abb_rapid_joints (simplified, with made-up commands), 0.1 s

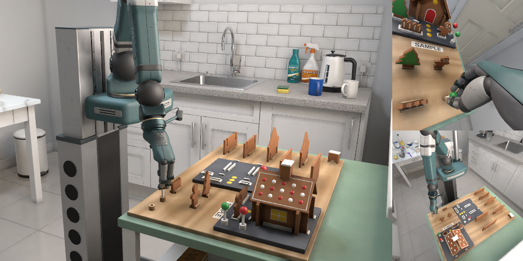R joints 44 27 134 -10 0, 377 -280 67, -10 10 -99, 72 -68 -14, 12, tips 15 32 124, 21 59 125, 4 59 125. Torso joints 685. Base. Camera 886 -1111 489, -43 86 -28, 89 45 2
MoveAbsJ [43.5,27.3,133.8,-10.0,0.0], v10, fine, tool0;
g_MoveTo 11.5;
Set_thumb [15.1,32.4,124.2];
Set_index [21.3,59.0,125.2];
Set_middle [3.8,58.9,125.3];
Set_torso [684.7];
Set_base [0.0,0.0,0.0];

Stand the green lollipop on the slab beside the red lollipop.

g_MoveTo 0.0;
Set_thumb [15.3,37.0,122.6];
Set_index [21.3,56.0,124.2];
Set_middle [4.7,56.5,124.5];
